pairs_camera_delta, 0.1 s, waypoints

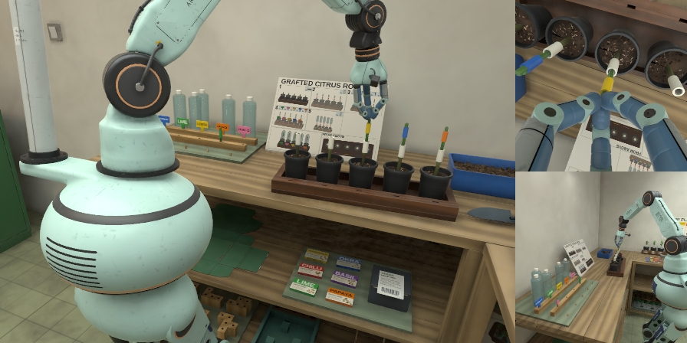R 310 -160 985, 19 86 47, -81 -13 58, 0, tips 0 -8 148, 7 4 148, -7 4 148. Base. Camera 474, 2 -92 -39

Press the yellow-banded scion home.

position x=+0 y=+10 z=+4 thumb thumb_x=+0 thumb_y=+6 thumb_z=-3 index index_x=-8 index_y=-5 index_z=-4 middle middle_x=+7 middle_y=-4 middle_z=-4 | base forward=+0 left=+0 turn_left=+0.0
